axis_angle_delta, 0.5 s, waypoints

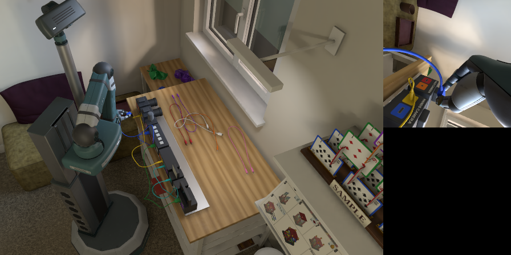R 21 459 918, 47 76 -46, -84 54 4, 7, tips 14 32 124, 16 61 125, 6 45 63. Base. Camera 767 -743 2351, -16 64 -75, 96 29 4

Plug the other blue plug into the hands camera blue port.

position: 1.2 0.0 -2.5; rotation: 0.99 0.03 -0.14 7.4; gripper: 0.0; thumb: 0.2 0.6 -0.1; index: 0.1 -0.6 -0.2; middle: 0.0 0.0 0.1
base: 0.0 0.0 0.0
